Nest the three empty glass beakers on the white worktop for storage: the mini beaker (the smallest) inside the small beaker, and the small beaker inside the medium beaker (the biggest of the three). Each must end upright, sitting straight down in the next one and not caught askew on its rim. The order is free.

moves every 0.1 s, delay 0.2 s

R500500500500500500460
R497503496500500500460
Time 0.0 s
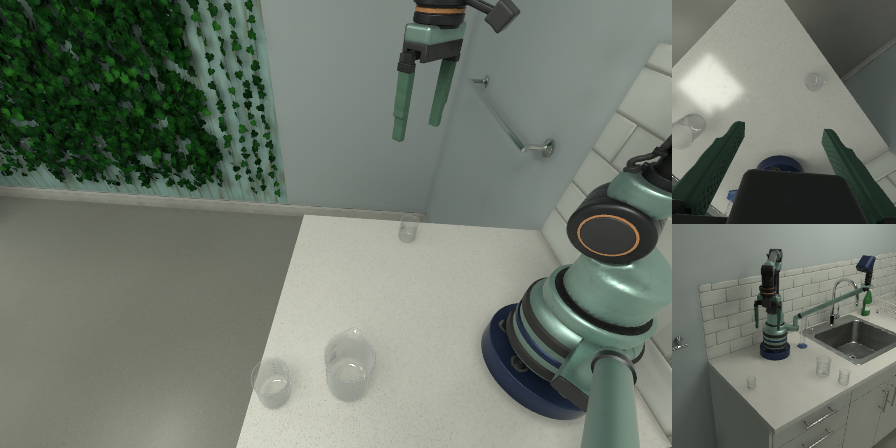C541 R533551367501600499578500562080

R492506490500499500460
R484512481501498501460
R476518471500498501460
R471522464500497500500
R468524461500496500500
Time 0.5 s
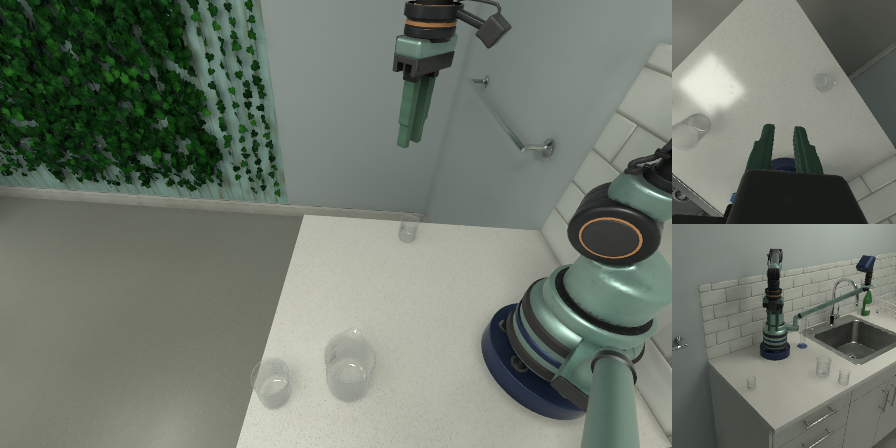C541 R527556360500600500577500564000

R467524460500495500500
R467524460500495500500
R468524460500495500500
R467523460500495500500
R467523459500495500500
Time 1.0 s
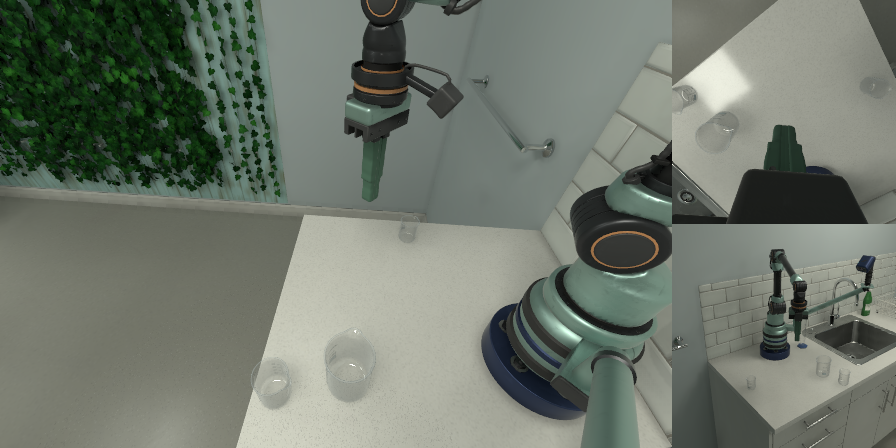C541 R510569339501600500571500570000

R467523460500495501500
R468524460500495501500
R467524460500495501500
R468525460500495501500
R468526461500495501500
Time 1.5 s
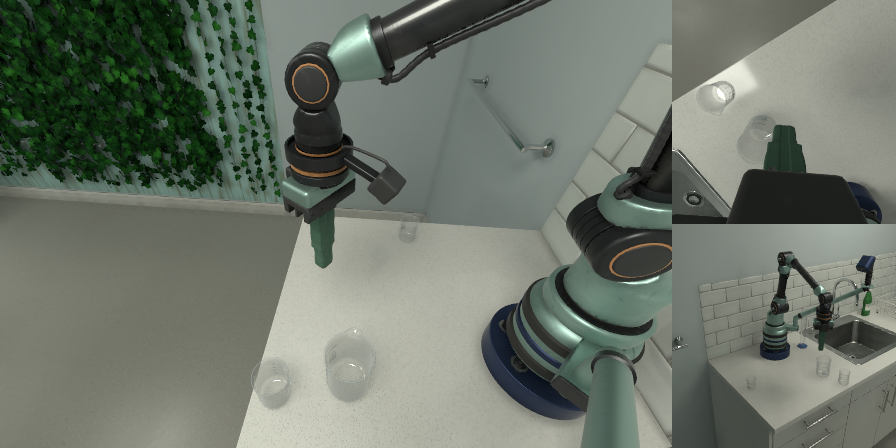C541 R492582317501600500564500576000

R469528463500496501500
R471530465500496501500
R477527472
R484521482500498500500
R491513491
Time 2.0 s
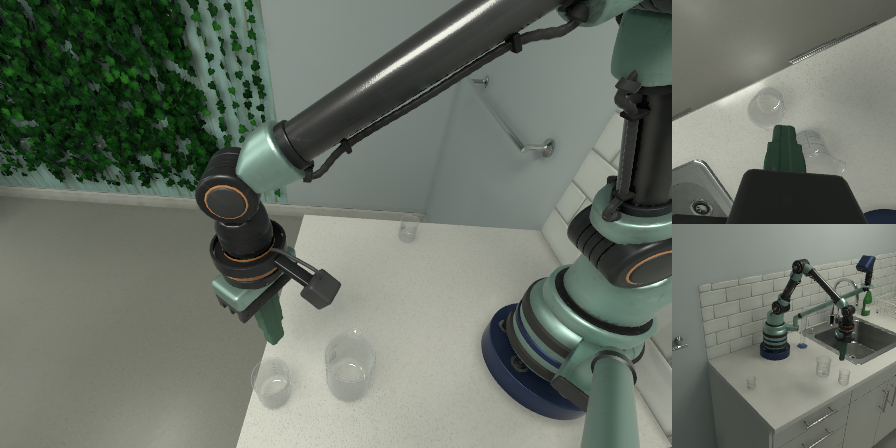C541 R479595300501600500559500581000

hold
R499501499500500501500
R500500500
hold
R501503500
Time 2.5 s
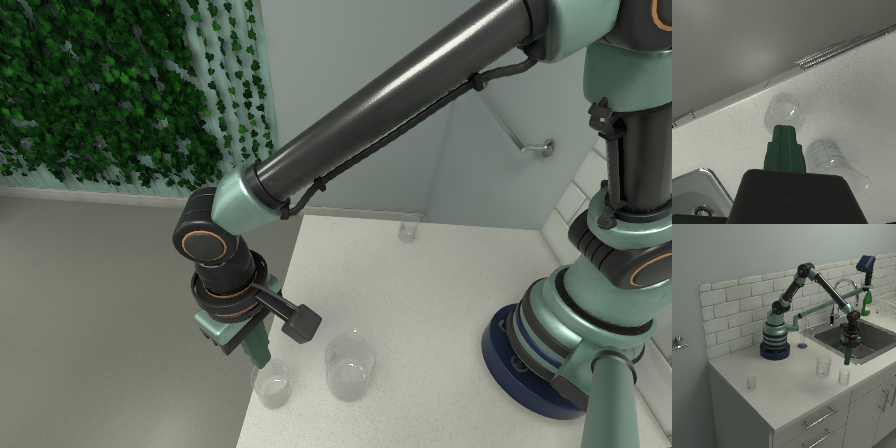C541 R475600296500600500558500582000

R503509498
R503516497
R503521498
R502521499
R501518499
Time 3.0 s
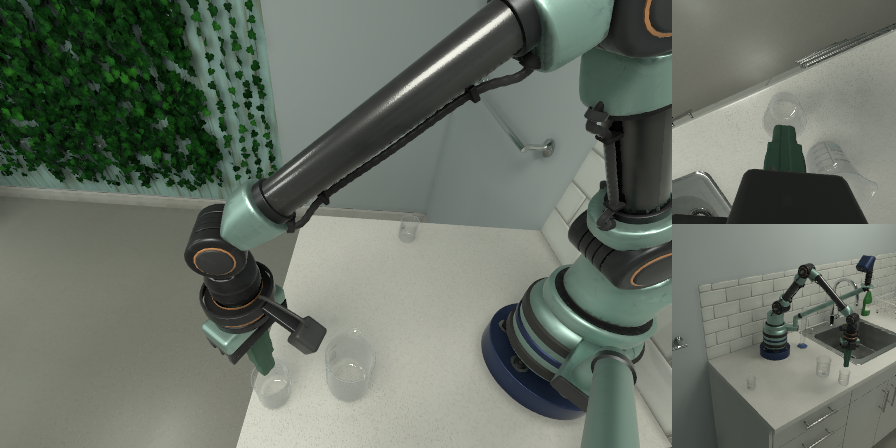C541 R476604296500600500558500582000

R500516500
R500515500
R500514500
R500512500500500500524
R500508500
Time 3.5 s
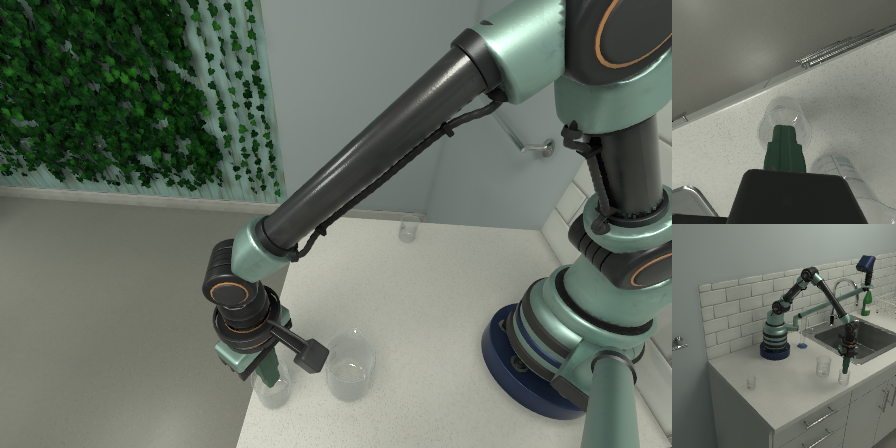C541 R477614295500600500558500582000

hold
hold
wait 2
R500490500500499500500
R500479500500497501500
R501465501500491501500
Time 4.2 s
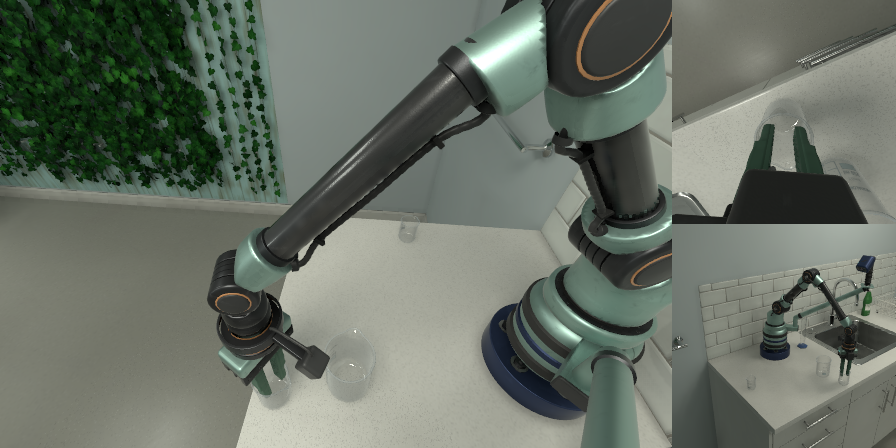C541 R477616295500600500558500582020

R504454501500486500500
R509448501500483499500
R516448502500482499500
R528456504500481500500
R539467506500481500500
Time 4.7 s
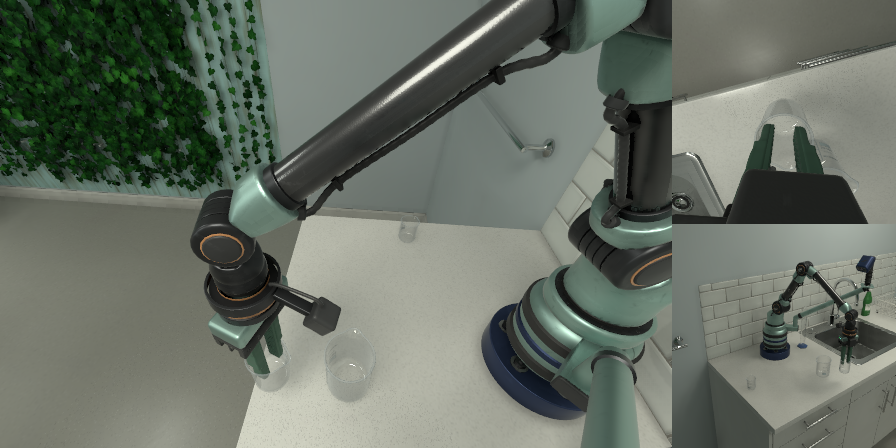C541 R480594296500600500538500592020

R546487506500481499500
R546505506500482499500
R535514505500486499500
R522514503500491499500
R510509501
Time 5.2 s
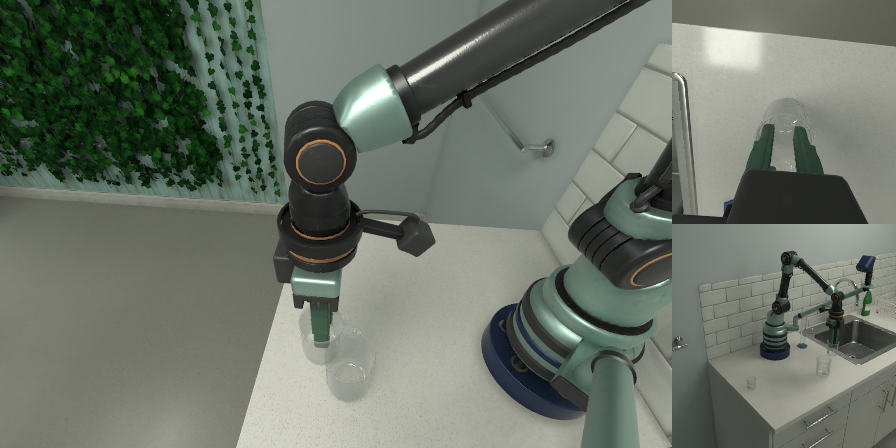C541 R501585299499600500505500600020

R503503500500499500500
hold
hold
R500507502500500499500
R501516503
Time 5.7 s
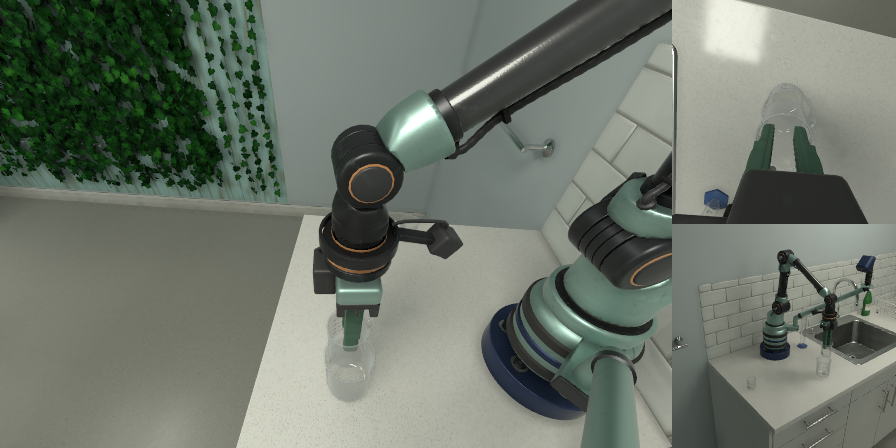C541 R505588299499600500499500600020

R501524502
R500529501
R500532500
R501531500
R500525500
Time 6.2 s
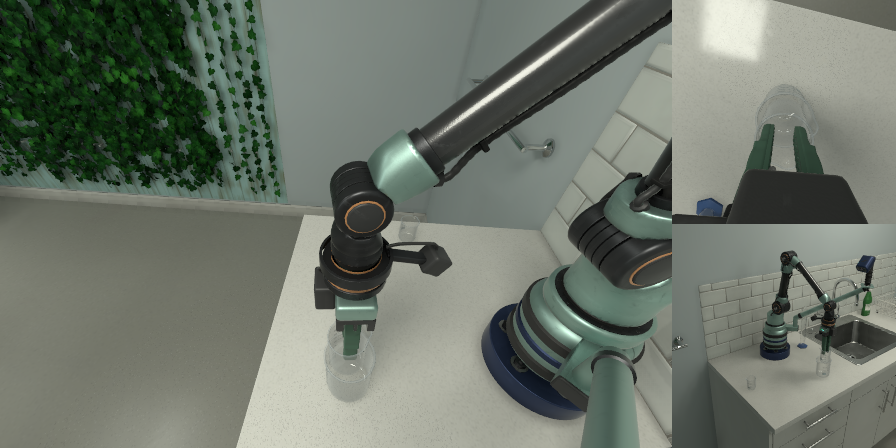C541 R505600300500600500499500600020

R500519500
R500515500
R500513500
R500512500
R500510500
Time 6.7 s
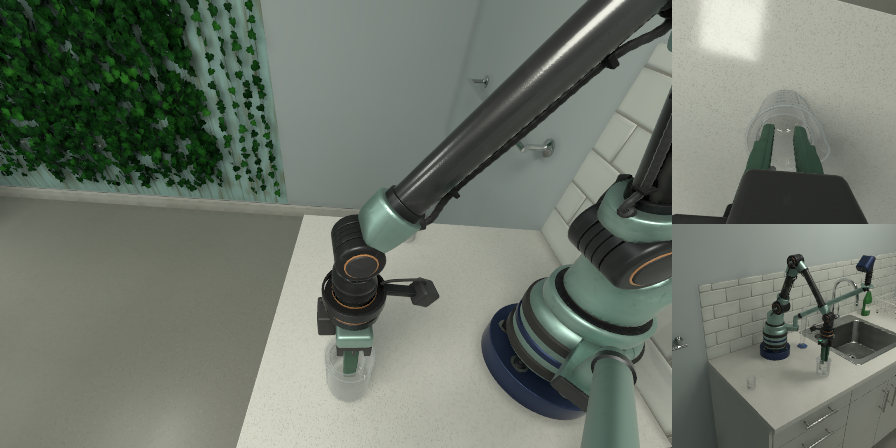C541 R505611300500600500499500600020

R500509500
R500507500500500500490
R500503500500500500490
R500499500500500500490
R500499500500500500491
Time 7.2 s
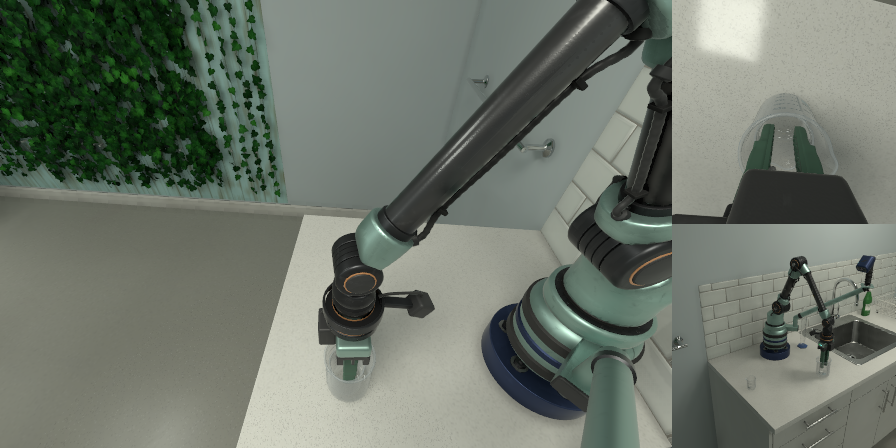C541 R505616300500600500499500600009

hold
hold
hold
hold
hold
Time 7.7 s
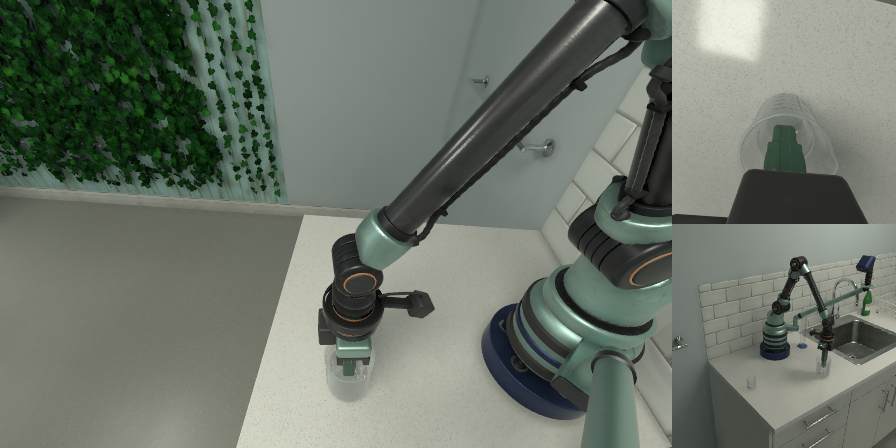C541 R505616300500600500499500600000

R500492500
R500483500
R500474500
R501469503
R506470515500501500500
R513475529
R519483540500502500500
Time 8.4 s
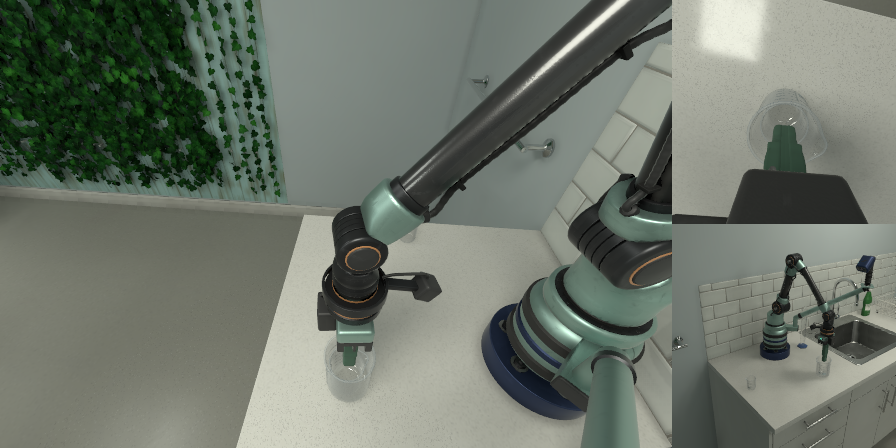C541 R505606300500600500499500600000

R522491546
R523496549500502499500
R523498550500503499500
R523500549
R523501549500502500500
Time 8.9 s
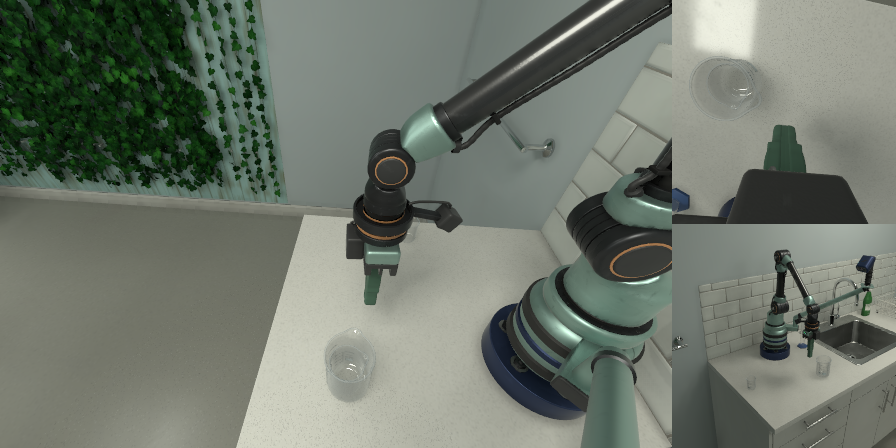C541 R515597321500600500503500600000

R524502549500502500500
R523502549500502500500
R523503550500503500500
R523504550500503500500
R523506549500502500500
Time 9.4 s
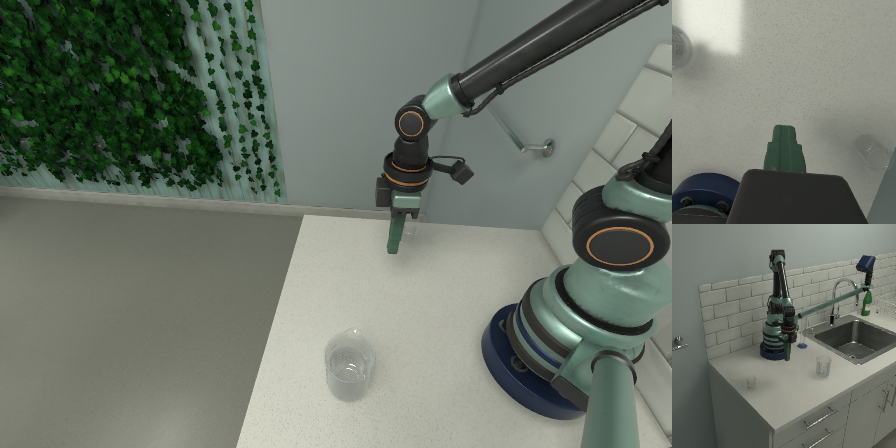C541 R527598347500600500507500600000

R523507549500502500500
R522508547
R520509544501501501500
R515508534501501501500
R510506522
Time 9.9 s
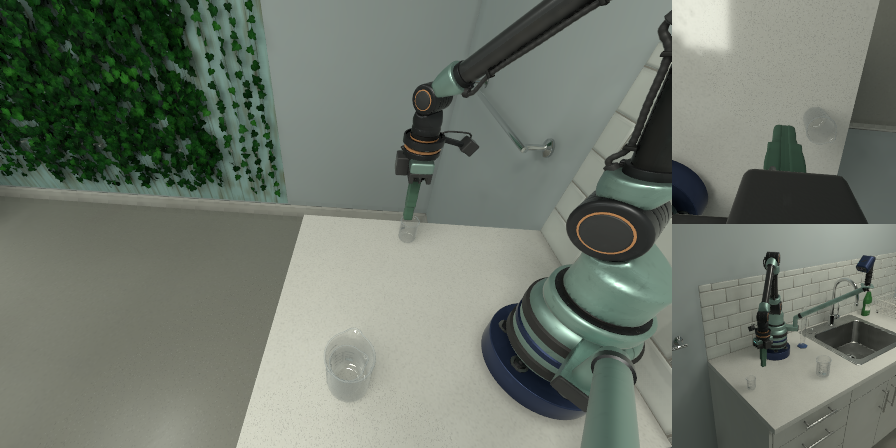C541 R539600373501600499511501599000

R505503511
hold
R500501501
hold
R500502500
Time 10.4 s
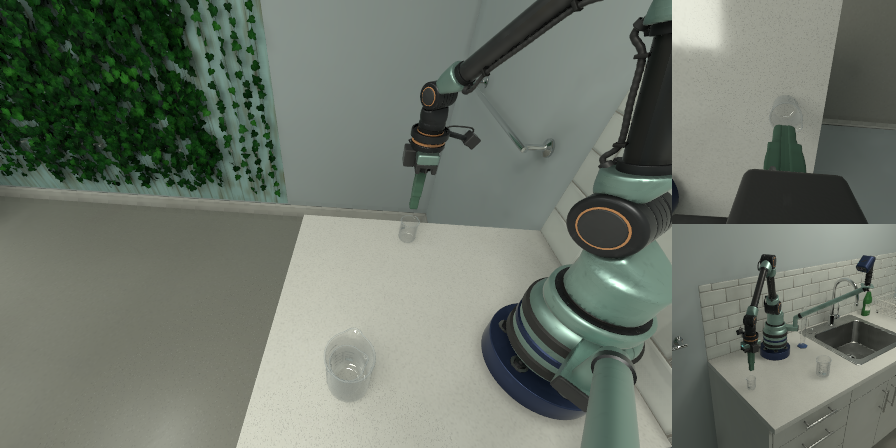C541 R544603383500600500512500599000

R501508500
R503517501
R503523501
R501524500
R500522500
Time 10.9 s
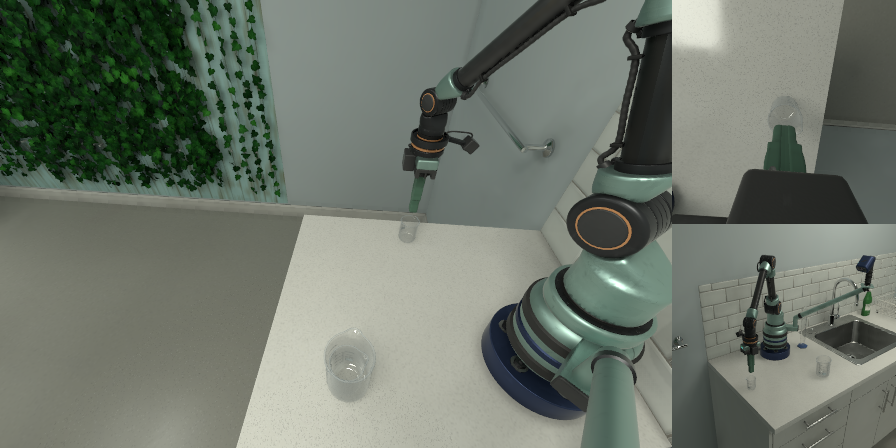C541 R544606383500600500512500599000

R500519500
R500517500
R500515500500501500515
hold
R500501500500500500500
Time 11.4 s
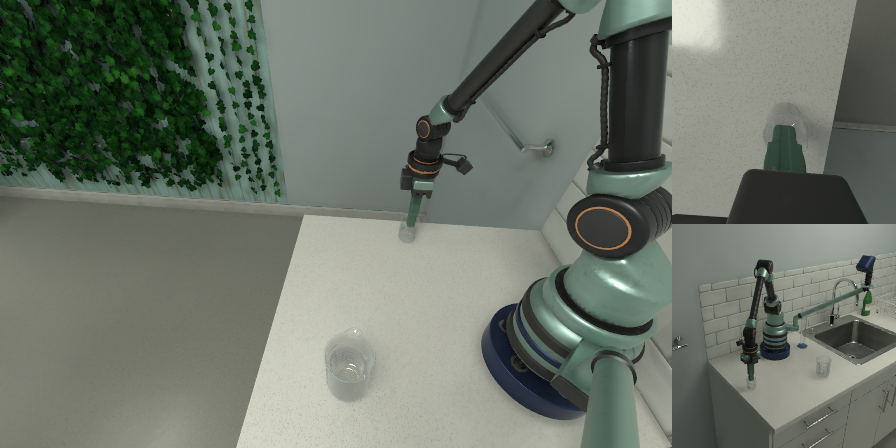C541 R544618383500600500512500599000

hold
hold
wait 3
R500491500
R499481498500501500500
R494472488500502500500
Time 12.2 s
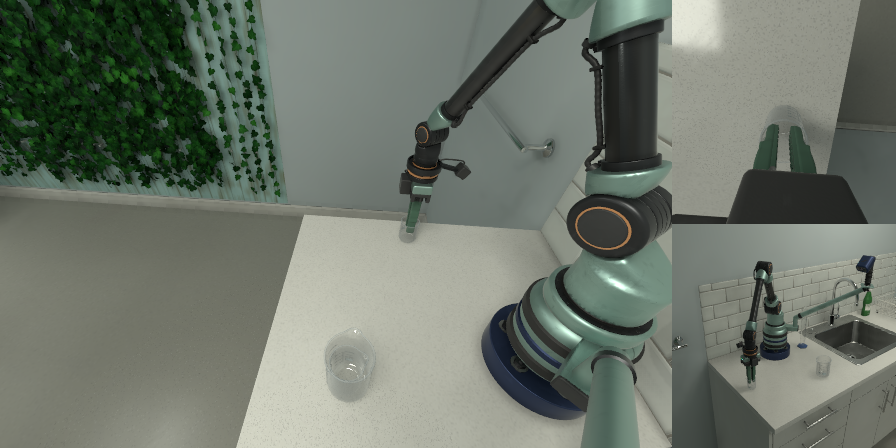C541 R544619383500600500513500599011

R488466476500504500500
R483468465500506500500
R480474457500508500500
R478480453499510500500
R477484452499511500500
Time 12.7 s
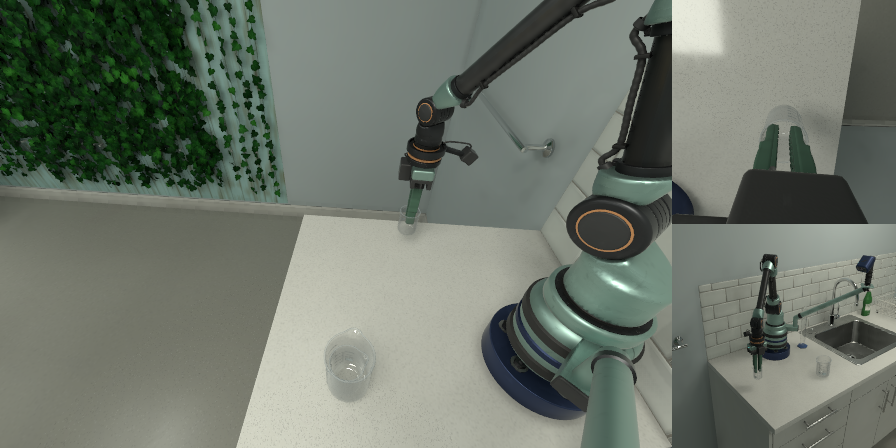C541 R539604372500600501520500598011

R476486451499511500500
R476488450499512500500
R476490449499512500500
R476492449499511500500
R476493449500511500500
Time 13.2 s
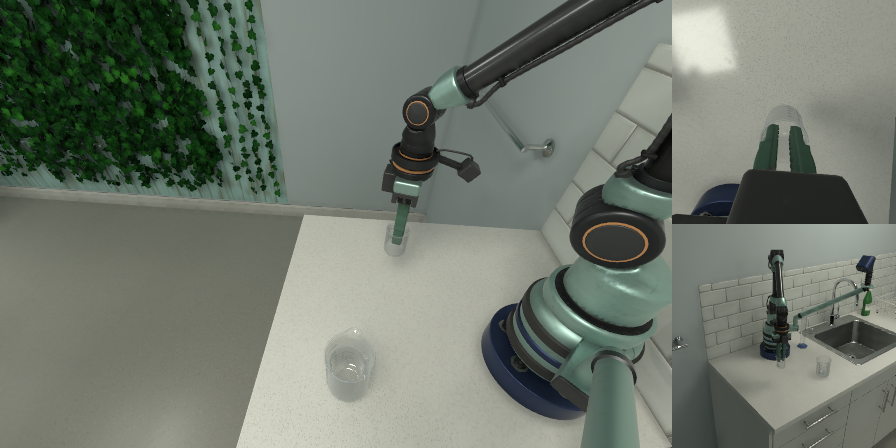C541 R528596349500600500537500593011

R475494449500511500500
R475495449500511500500
R475497449500511500500
R476498450500509500500
R478499453500507500500
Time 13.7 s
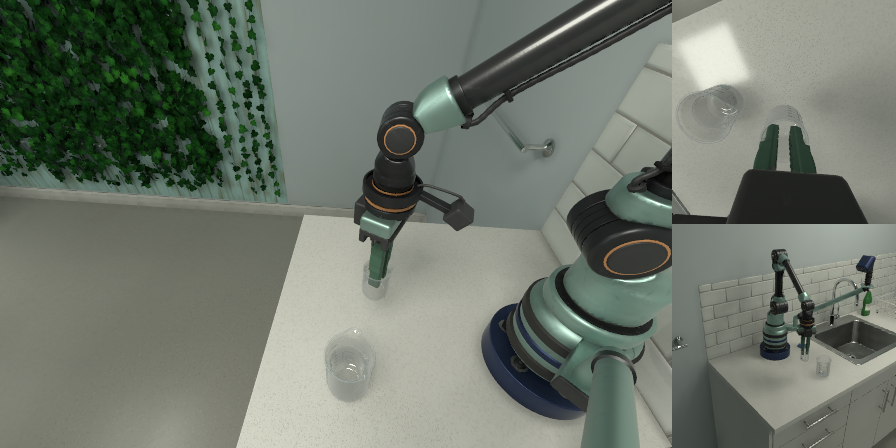C541 R514592319500600500557500582011

R483500464500505500500
R488501476500503501500
R493501488500502501500
hold
hold
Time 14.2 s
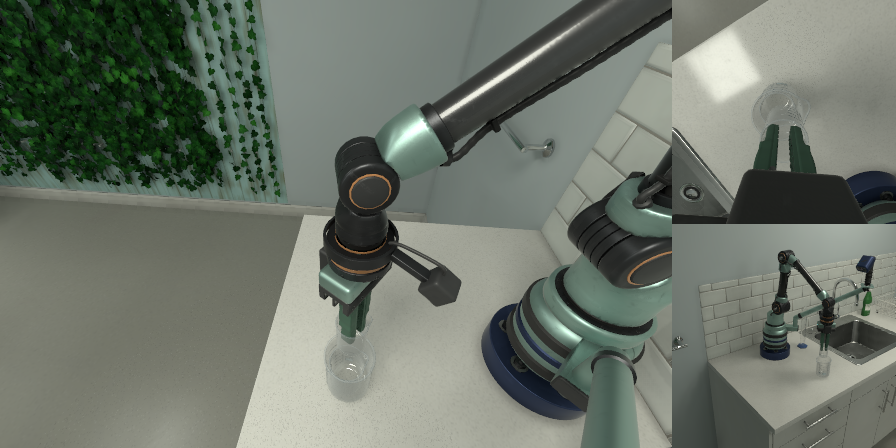C541 R505592301500600500565500576011

hold
R499507500
R499515499
R500519499
R501520500
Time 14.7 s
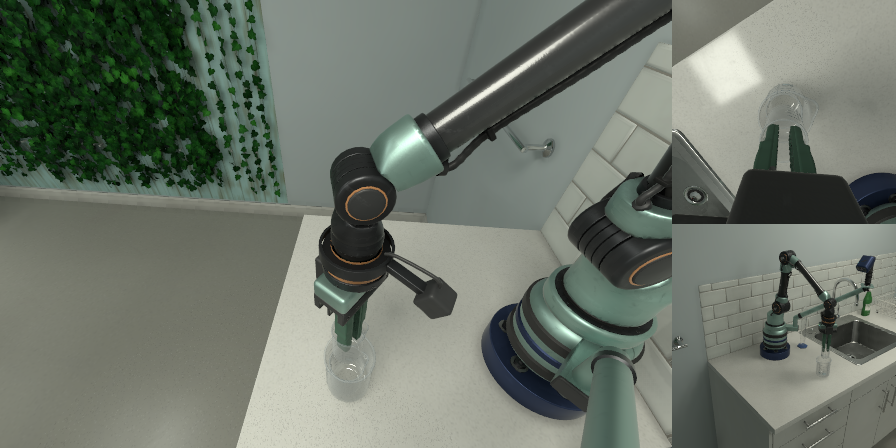C541 R505594300500600500565500576011

R501519500
R500516500500499500500
R500516500
R500518500
R500519500
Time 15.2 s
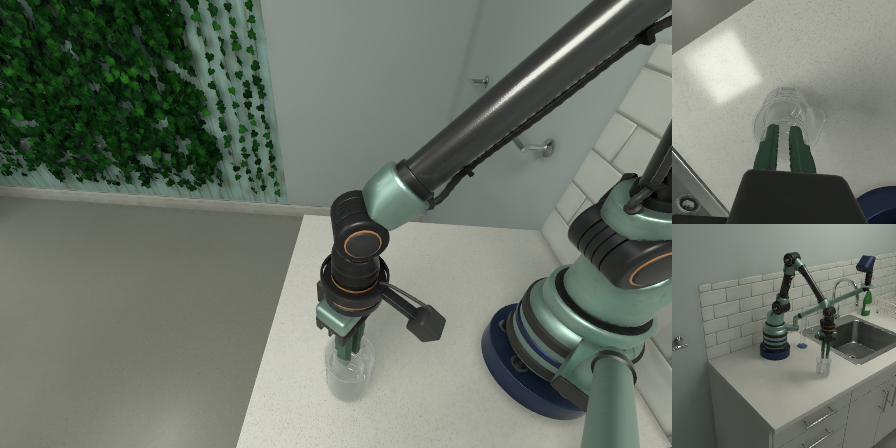C541 R505604300500600500565500576011

R500519500
R500516500
R500512500
R500509500
R500508500
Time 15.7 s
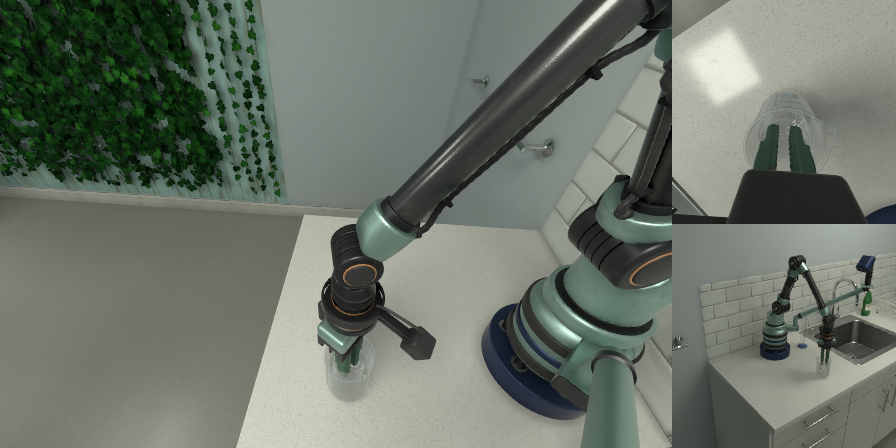C541 R505614300500600500565500576011

R500507500
R500505500500500500495
R500502500500500501495
R500500500500500500495
R500499500500500500500
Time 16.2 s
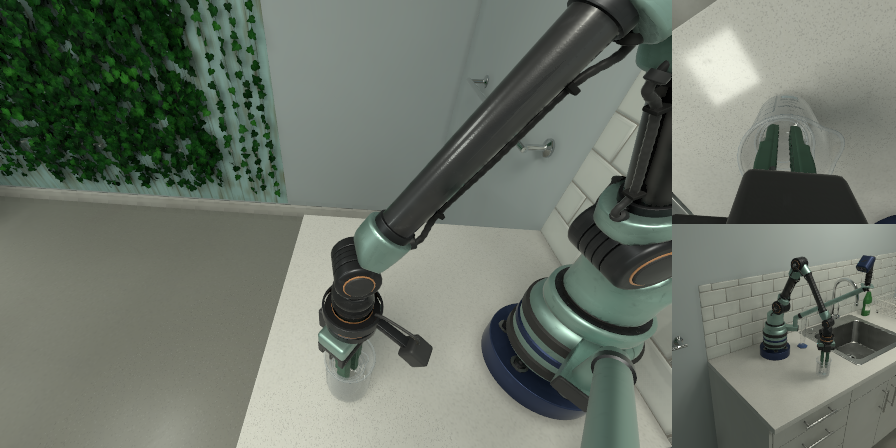C541 R505617300500600500565500576010

hold
hold
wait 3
R500493500
R500485500
R500478500
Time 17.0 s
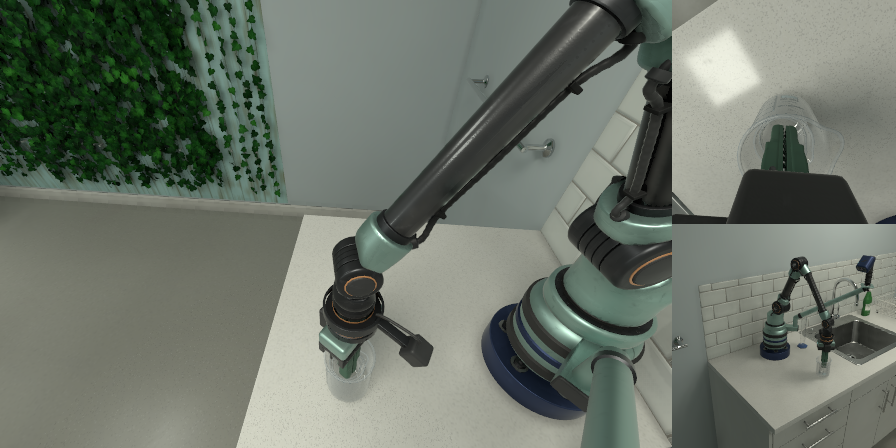C541 R505616300500600500565500576001

R500472500
R499463500
R499456500500500500540
R500454500500500500540
R500456500500500499540
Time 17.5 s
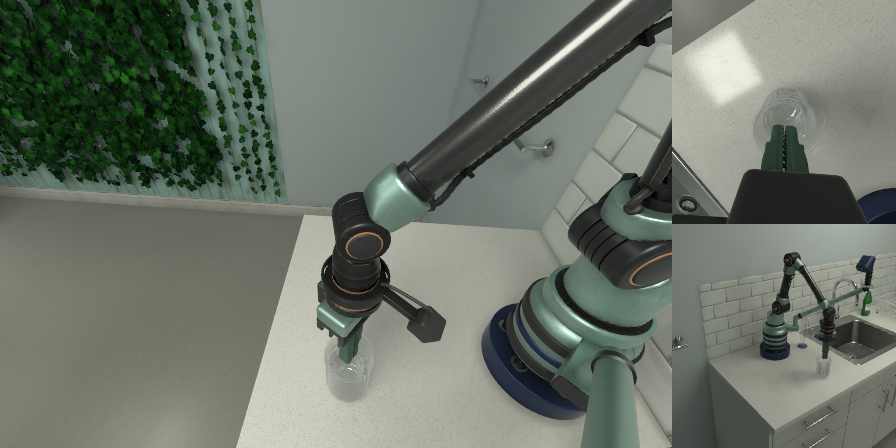C541 R504601300499600500565500576001

R500467500500500499540
R500478500500500499539
R500490500
R500497500
hold
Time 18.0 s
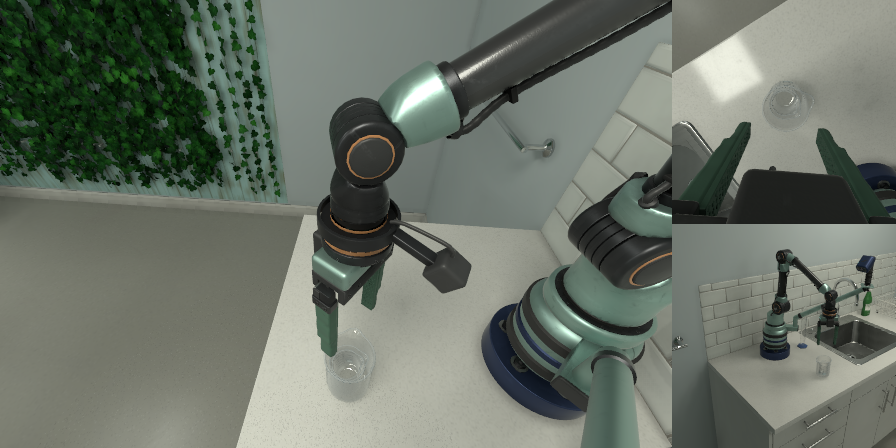C541 R505583300500600500565500576080

hold
hold
hold
hold
hold
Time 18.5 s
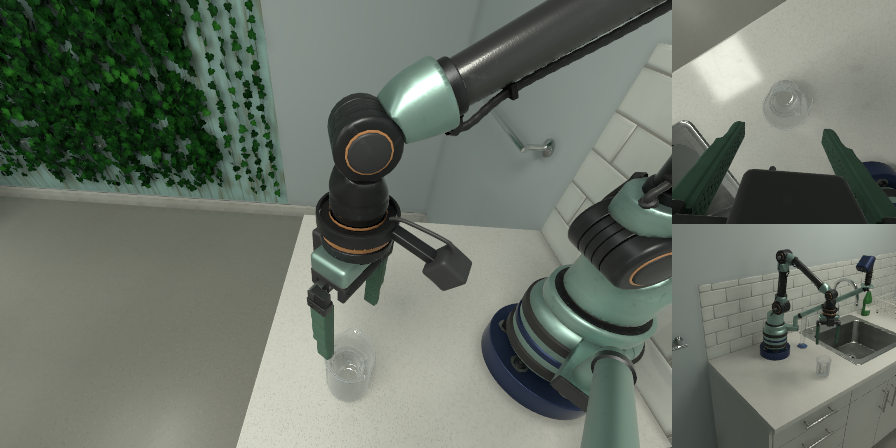C541 R505583300500600500565500576080

hold
hold
hold
hold
hold
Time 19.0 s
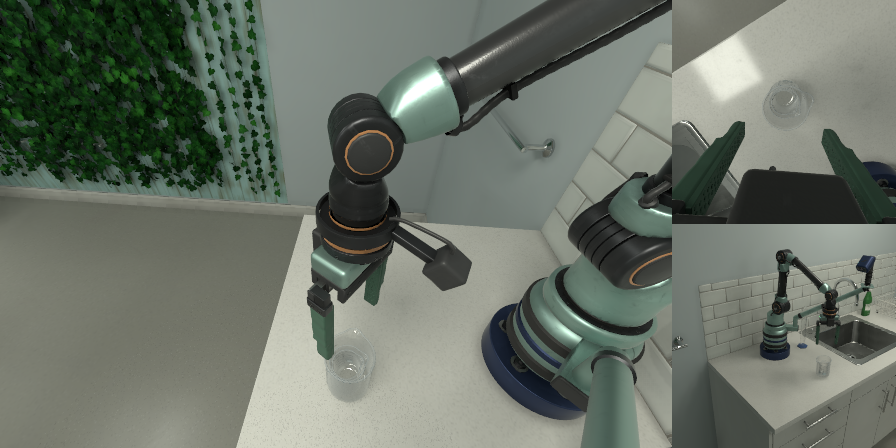C541 R505583300500600500565500576080

done
